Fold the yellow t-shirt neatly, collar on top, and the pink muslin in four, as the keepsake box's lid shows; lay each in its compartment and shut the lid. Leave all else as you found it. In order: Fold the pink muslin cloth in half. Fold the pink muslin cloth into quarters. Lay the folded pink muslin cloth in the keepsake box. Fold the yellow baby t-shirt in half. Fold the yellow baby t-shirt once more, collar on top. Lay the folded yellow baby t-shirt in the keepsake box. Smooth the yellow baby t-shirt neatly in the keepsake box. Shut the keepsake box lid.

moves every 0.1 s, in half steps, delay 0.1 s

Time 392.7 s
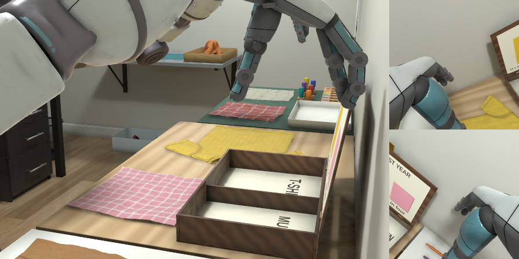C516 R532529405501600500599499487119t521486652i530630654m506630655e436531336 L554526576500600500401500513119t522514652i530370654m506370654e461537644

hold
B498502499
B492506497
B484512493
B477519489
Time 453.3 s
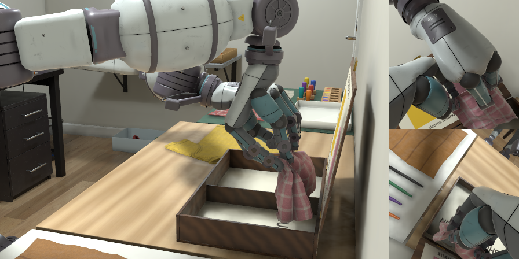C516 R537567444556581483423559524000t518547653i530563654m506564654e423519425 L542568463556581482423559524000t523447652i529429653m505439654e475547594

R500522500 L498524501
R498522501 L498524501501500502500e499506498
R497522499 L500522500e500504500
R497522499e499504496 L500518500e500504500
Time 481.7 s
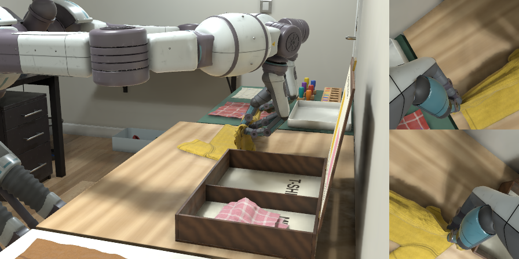C516 R538585562433571521568571479000t521546654i530564655m506564654e462528489 L556586625432571521433429521000t520452654i530442653m506438654e498539704

R519516493 L519518493501500504500e511498477
R517518494501500502500 L519516493
R519518493501500502500 L519516495501500502500
R519518493501500502500 L519516495
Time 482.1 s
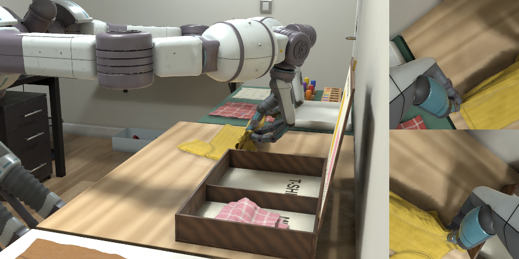C516 R542588561431569521566572479000t521546654i530564655m506564654e464530493 L560590624431569522434428520000t520451654i530442653m506438654e500539699

R521516494 L519518495
R519516495501500502500 L521518494501500502500
R519516495 L521516492
R521516492501500502500 L521514492
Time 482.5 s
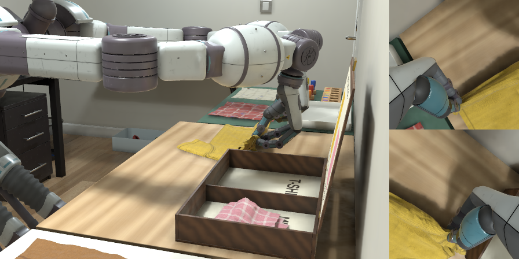C516 R546592560430568522565573480000t521546654i530564655m506564654e466533497 L565593623430568522435426520000t520451654i530442653m506438655e502541695

R523514492e513500523 L521514494
R521510494 L521512494501502502500
R523508494500500500500 L521510494
R523508494 L523508492
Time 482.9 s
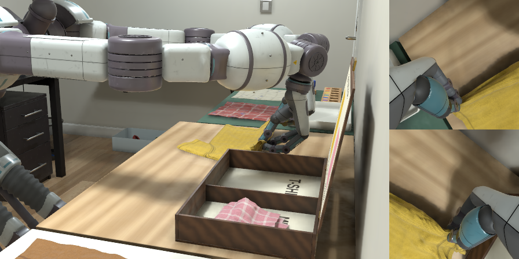C516 R551594558430567522564574480000t521546654i530564655m506564654e468534501 L569596621429567522436426520000t520451654i530442653m506438655e504542689

R523508492 L523508494
R523506492 L523508494
R523506494 L523506492
R523506494 L525506493
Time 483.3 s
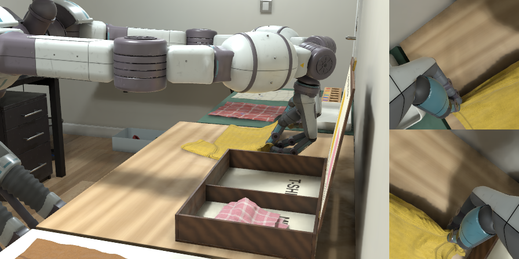C516 R556596557429567522564574480000t521546654i530564655m506564654e471535507 L574598620429567522436426520000t520451654i530442653m506438655e506542683

R524506491 L525506493
R523504494 L523504494
R521504492 L519502495
R516502496 L518502496
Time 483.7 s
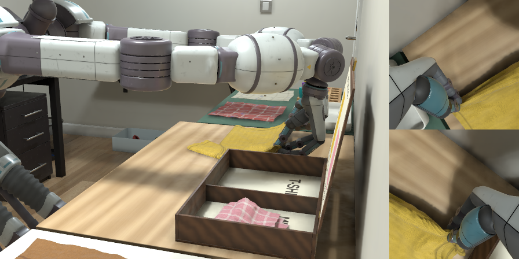C516 R561597555429567522564574480000t521546654i530564655m506564654e473536515 L579599618429567522436426520000t520451654i530442653m506438655e508542675

R511502496 L513500495
R508500497
L502500499
R500500500
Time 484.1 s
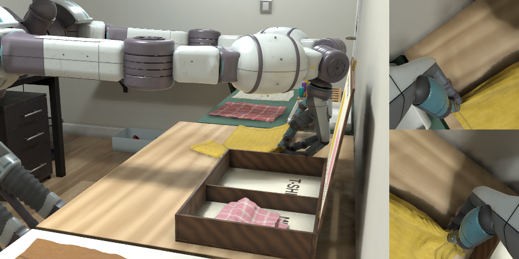C516 R563597554429567522564574480000t521546654i530564655m506564654e474536518 L581599617429567523436426520000t520451654i530442653m506438655e508542672

hold
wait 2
Rt505541481
Rt504531487i498480491m500494496 Lt505471487i498513493m500507495
Rt501509496i499500498m500507500 Lt503494496i500492501m499493499
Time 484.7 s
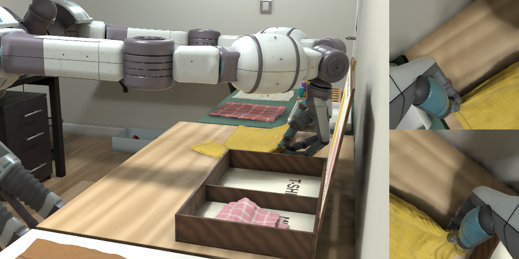C516 R563597554430567522564574480000t521546654i531564655m506564654e474536517 L581599617429567523436426520000t520451653i532443653m506437654e508542673

Rt500492499i498515501m500516501 Lt501512500i499482501m500485500
Rt500487500i498515499m500517501 Lt501518501i496477501m500483500
Rt500484501i498518499m500513501 Lt501518502i498482501m500486501
Rt500492501i499508499m500505500 Lt500508500i499490500m500494500
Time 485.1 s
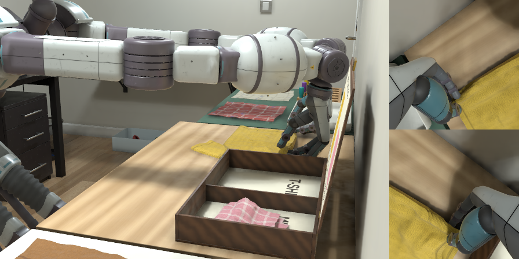C516 R563597554430567522564574480023t521536653i530579655m506581654e474536517 L581599617429567523436426520023t522464653i531421654m506420654e508542673

Rt500498500i499503500m499500500 Lt500501500i499497500
Rt500501500i500498500m500499500
Rm500499500
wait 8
R506492498t500497500i500503500m500503500 L504492500499498498500t500503500i500497500m500497500e503486501
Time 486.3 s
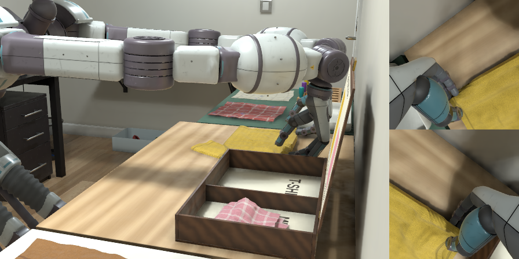C516 R563597554430567522564574480027t521534653i529581654m506582654e474536517 L581599617429567523436426520027t522465653i530418654m506418654e508542673

R510484498499498498500t500493500i500507500m500507500 L510484498499498496500t500507500i500494500m500493500e502484499
R512476498498498494500t500492500i500508500m500508500 L512472498498498494500t500509500i500492500m500492500
R508472499497500491500 L508470497497500492500
R502464499494500485500e485470454 L500464500496500484500
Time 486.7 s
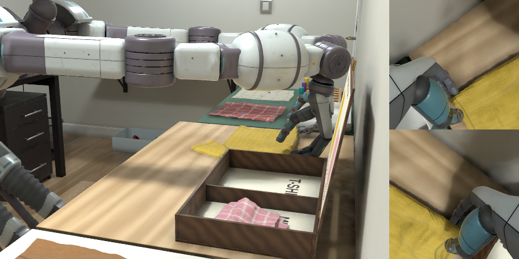C516 R565594554431569521566572480040t521528653i530588654m506589654e474533518 L583595617431569521434428520040t521472653i530412654m506411654e508539673

R492460501494500479500e478462427 L492460503494500479500t500501500
R482458504494500477500 L481456507493500475500
R475458507494500477500 L477458506491500476500
R473464508494500477500 L473464508492498477500
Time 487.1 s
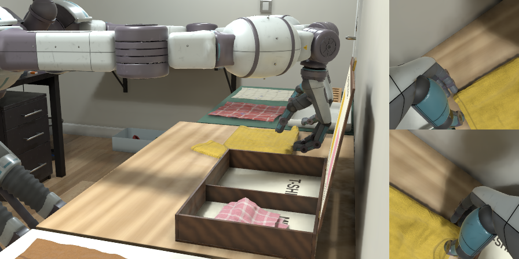C516 R564587554440578518575562477043t521526653i530590654m506590654e470527507 L582588617441578519425438523044t521474653i530410654m506410654e506537684

R473470508494500477500 L471472508492498479500
R467476510494500479500 L467476510494500479500
R464476511494500479500 L464478511492500479500e467492572
R457478511494500479500 L460476513492500479500
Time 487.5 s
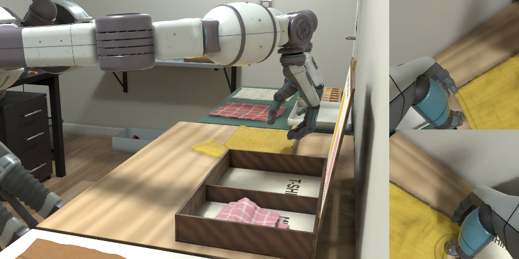C516 R559581556455588513584547474043t521526653i530590654m506590654e464522493 L577582619455588515416453525044t521474653i530410654m506410654e500536700

R454478513494500479500 L456476514492500479500
R452482515495500481500e466478455 L452484515492500479500
R452484515495500481500e472476464 L452486515492500479500
R452490515495500481500e472484465 L452488515492500479500
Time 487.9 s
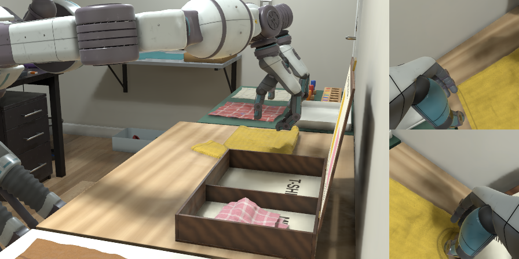C516 R550577558470595509591531472043t521526653i530590654m506590654e457517483 L568578622470595510409468527044t521474653i530410654m506410654e492535715

R454492513495500481500e473488467 L454492515493500481500
R455498512496500482500e478488474 L454498513494500483500
R457502511494500485500 L455504512494500485500
R458510513495500487500 L458510513497500486500
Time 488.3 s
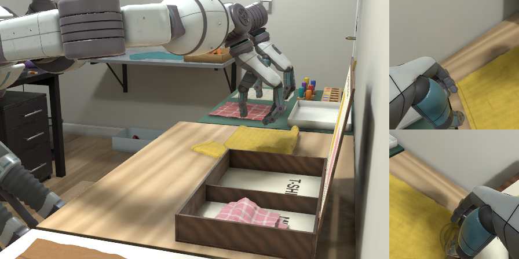C516 R540575562486599504595515471043t521526653i530590654m506590654e450513475 L558577625486599504405485529044t521474653i530410654m506410654e481537730

R460510513495500487500 L462510514495500487500
R462516512496500489500 L462516512496500489500e461500540
R466516511496500489500 L466518511496500489500
R471514508498500490500 L471514508497500491500
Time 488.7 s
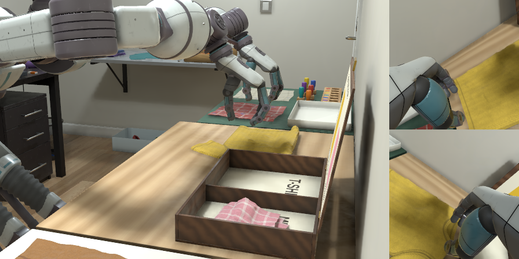C516 R533578564494600501595506471043t521526653i530590654m506590654e448514473 L551579627495600502405494529044t521474653i530410654m506410654e475537736

R479514506498500494500 L479514506498500494500
R491508503499500498500 L490508502
hold
R500502500
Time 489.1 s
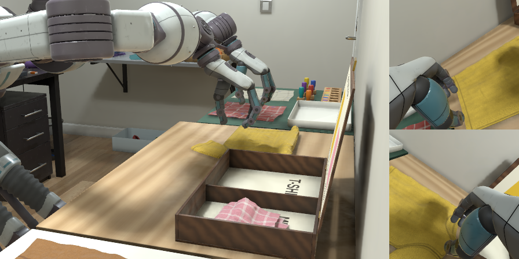C516 R528580565500600500596500471043t521526653i530590654m506590654e447515471 L546581628500600500404500529044t521474653i530410654m506410654e471538740

hold
hold
hold
R499508498 L503508501
R500516496 L504516500
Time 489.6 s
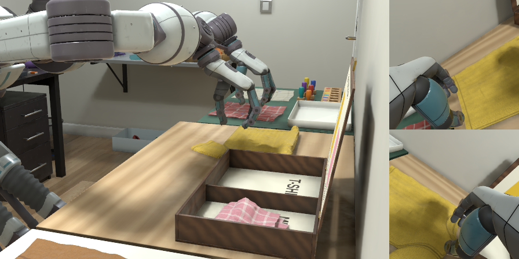C516 R528580565499600500596501471043t521526653i530590654m506590654e447515471 L546581628500600500404499529044t521474653i530410654m506410654e471538740

R500526496e499506496 L506526498500502500500
R500532496500502500500 L506532498
R499538496 L506538498500502500500
R499540496499502498500 L506540498499502498500
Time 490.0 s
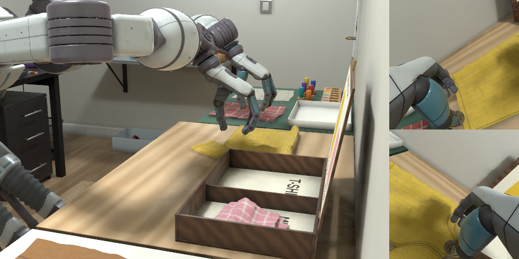C516 R528586564499600500595501470043t521526653i530590654m506590654e448518471 L548587628499600500405499530044t521474653i530410654m506410654e471540740

R499542496 L506542498e498506501
R499540496 L502542499500502500500
R499538498 L502536499
R500534500 L500534500
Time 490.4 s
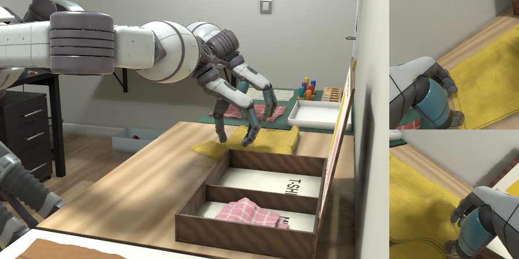C516 R528593563500600500595500469043t521526653i530590654m506590654e448521471 L548595628500600500405500531044t521474653i530410654m506410654e471541740

R501526502 L500528500
R500520500e504504505 L500522500
L500510500
hold
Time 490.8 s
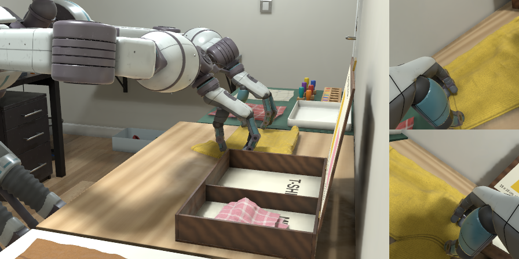C516 R528600563500600500595500469043t521526653i530590654m506590654e449524471 L549601628500600500405500531044t521474653i530410654m506410654e471544740

L500500500
R500500500
hold
hold
R500502500 L500502500
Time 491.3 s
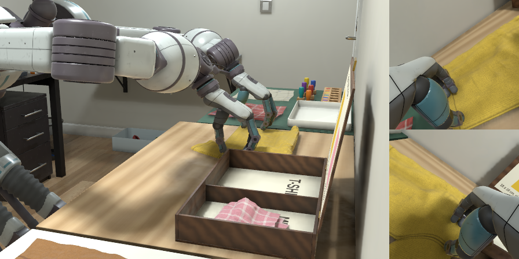C516 R528600563500600500595500469043t521526653i530590654m506590654e448524471 L549601628500600500405500531044t521474653i530410654m506410654e471544740

R500504500 L500504500
R500506500 L500506500
R500508500 L500506500
R500508500 L500508500
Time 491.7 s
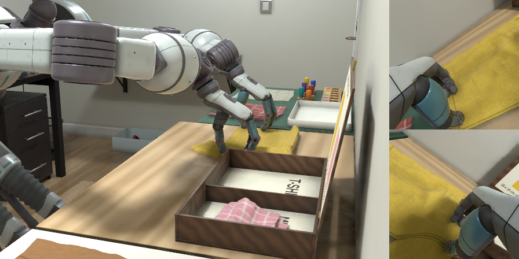C516 R528601563500600500595500469043t521526653i530590654m506590654e449525471 L549602628500600500405500531044t521474653i530410654m506410654e471544740

R500508500 L500508500
R500506500 L500508500
R500508500 L500506500
R500508500 L500506500
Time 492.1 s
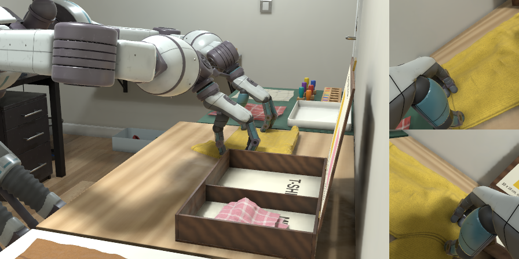C516 R528602563500600500595500469043t521526653i530590654m506590654e449526471 L549604628500600500405500531044t521474653i530410654m506410654e471545740

R500508500 L500508500
R500510500
hold
Rt501499500i501500500 Lm500499501
Rm500501500
Li500500501
Rt500505500i500497500m500497500 Lt500496500i500503500m500503500
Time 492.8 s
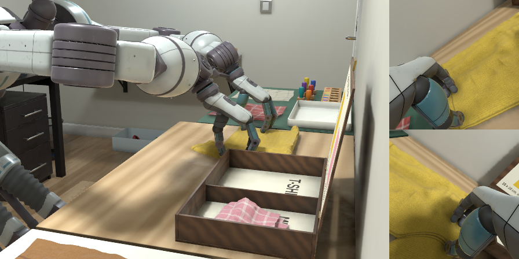C516 R528602563500600500595500469044t521526653i530590654m506590654e449527471 L548604627500600500405500531044t521474653i530410654m506410655e471545740

R504508499i500496500m500496500 L504508499t500495500i500505500m500505500
R508508497m500496500 L508508499500500500500t500495500i500506500m500505500
R509508497t500504500i500496500m500496500 L508508499t500495500i500505500m500505500
R508508497t500504500i500496500m500496500 L508508497t500495500i500505500m500505500
R508508497t500504500i500496500m500496500 L508508497t500495500i500506500m500505500
